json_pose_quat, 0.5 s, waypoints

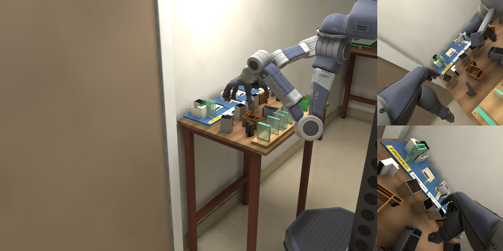R 466 74 102, 2 -30 -95, 100 7 0, 56, tips 15 -2 124, 15 95 126, 6 43 74, -10 41 66, -22 39 60. L 388 339 178, 0 -1 -100, -97 26 0, 96, tips 15 12 123, 21 -106 124, 4 -106 125, -13 -107 122, -28 -104 102. Base. Camera -464 1627 880, 59 -66 -46, -76 -65 -3
{"right": {"position": [0.466, 0.074, 0.102], "rotation": [0.111, 0.675, 0.723, -0.102], "gripper": 0.056, "thumb": [0.015, -0.002, 0.124], "index": [0.015, 0.095, 0.126], "middle": [0.006, 0.043, 0.074], "ring": [-0.010, 0.041, 0.066], "little": [-0.022, 0.039, 0.060]}, "left": {"position": [0.388, 0.339, 0.178], "rotation": [0.003, 0.610, -0.793, 0.001], "gripper": 0.096, "thumb": [0.015, 0.012, 0.123], "index": [0.021, -0.106, 0.124], "middle": [0.004, -0.106, 0.125], "ring": [-0.013, -0.107, 0.122], "little": [-0.028, -0.104, 0.102]}, "base": [0.000, 0.000, 0.000]}

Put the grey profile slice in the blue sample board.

{"right": {"position": [0.392, 0.082, 0.081], "rotation": [0.150, 0.654, 0.729, -0.138], "gripper": 0.055, "thumb": [0.015, -0.001, 0.124], "middle": [0.006, 0.044, 0.073], "ring": [-0.010, 0.040, 0.065], "little": [-0.021, 0.039, 0.060]}}
